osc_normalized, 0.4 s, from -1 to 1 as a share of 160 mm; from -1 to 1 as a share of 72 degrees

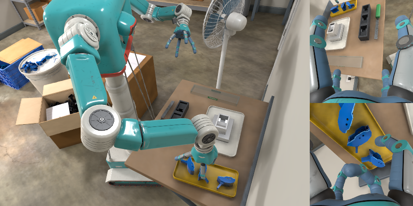R 427 -503 91, 9 -2 -100, 97 -21 9, 71, tips 0 -102 103, 38 0 124, 0 -17 79, -38 0 124. L 361 53 225, -9 -87 -48, -94 -8 32, 126, tips 0 73 123, 73 0 123, 0 -73 123, -73 0 123. Base. Camera 338 -868 813, -11 68 -72, 99 5 -10

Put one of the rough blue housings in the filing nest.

[-0.010, 0.047, -0.204, 0.000, 0.002, -0.007, -0.13, 0.000, 0.000, 0.000, 0.000, 0.000, 0.000, 0.000, 0.000, 0.000, 0.000, 0.000, 0.000, 0.000, 0.000, 0.000, 0.000, 0.000, 0.000, -1.00, 0.000, 0.000, 0.000, 0.000, 0.000, 0.000, 0.000, 0.000, 0.000, 0.000, 0.000, 0.000, 0.000, 0.000, 0.000]
